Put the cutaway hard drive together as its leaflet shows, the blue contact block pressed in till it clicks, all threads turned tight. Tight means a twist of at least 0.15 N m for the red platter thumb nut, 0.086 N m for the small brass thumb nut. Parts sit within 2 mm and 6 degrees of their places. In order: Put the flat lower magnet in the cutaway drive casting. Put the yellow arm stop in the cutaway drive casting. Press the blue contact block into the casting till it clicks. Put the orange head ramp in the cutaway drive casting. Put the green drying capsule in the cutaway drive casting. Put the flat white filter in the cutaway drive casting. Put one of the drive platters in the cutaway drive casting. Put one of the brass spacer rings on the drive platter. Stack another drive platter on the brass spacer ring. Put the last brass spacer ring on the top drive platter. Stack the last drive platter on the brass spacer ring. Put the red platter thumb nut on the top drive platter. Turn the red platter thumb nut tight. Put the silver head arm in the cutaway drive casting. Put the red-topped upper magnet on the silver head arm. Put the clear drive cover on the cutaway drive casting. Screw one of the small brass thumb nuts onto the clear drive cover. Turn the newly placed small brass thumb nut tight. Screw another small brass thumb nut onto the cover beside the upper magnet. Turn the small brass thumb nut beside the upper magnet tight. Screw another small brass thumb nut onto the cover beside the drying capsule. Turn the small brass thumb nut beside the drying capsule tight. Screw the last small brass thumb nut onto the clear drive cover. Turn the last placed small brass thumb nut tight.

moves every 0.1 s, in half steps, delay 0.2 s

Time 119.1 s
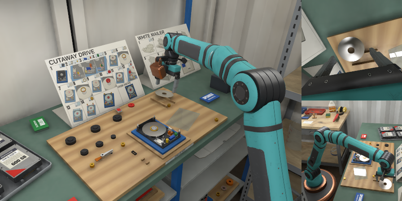C530 R520647534487599490569502428105

hold
hold
R496508496499498499500
R494518494496498499500
R494524494
R496518496
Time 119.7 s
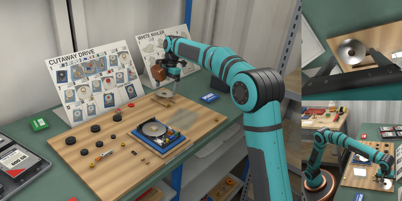C530 R520650534487599490569502428105

R497508494
R499504496
hold
R500498497500500500494
hold
